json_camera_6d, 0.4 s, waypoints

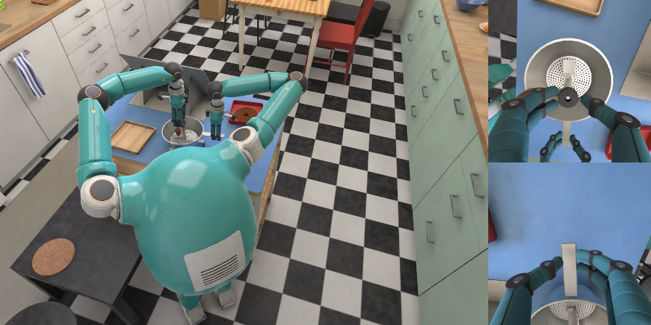R -115 -123 1346, -4 65 76, -13 75 -65, 17, tips 0 -18 145, 12 17 145, -12 17 146. L -267 -181 1313, -2 65 76, 14 -75 65, 33, tips 0 26 145, 12 -25 147, -12 -24 146. Base. Camera 1031, 3 -65 -76
{"right": {"position": [-0.115, -0.123, 1.346], "rotation": [0.991, 0.124, -0.048, -0.125, 0.753, -0.645], "gripper": 0.017, "thumb": [0.000, -0.018, 0.145], "index": [0.012, 0.017, 0.145], "middle": [-0.012, 0.017, 0.146]}, "left": {"position": [-0.267, -0.181, 1.313], "rotation": [-0.990, -0.118, 0.071, 0.135, -0.746, 0.652], "gripper": 0.033, "thumb": [0.000, 0.026, 0.145], "index": [0.012, -0.025, 0.147], "middle": [-0.012, -0.024, 0.146]}, "base": [0.000, 0.000, 0.000]}

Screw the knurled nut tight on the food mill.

{"right": {"position": [-0.116, -0.122, 1.345], "rotation": [0.991, 0.123, -0.049, -0.125, 0.753, -0.646], "gripper": 0.003, "thumb": [0.000, -0.006, 0.140], "index": [0.012, 0.007, 0.141], "middle": [-0.012, 0.009, 0.144]}, "left": {"position": [-0.269, -0.180, 1.312], "rotation": [-0.666, 0.553, -0.501, -0.746, -0.514, 0.424], "gripper": 0.033, "thumb": [0.000, 0.025, 0.145], "index": [0.012, -0.025, 0.147], "middle": [-0.012, -0.024, 0.146]}, "base": [0.000, 0.000, 0.000]}
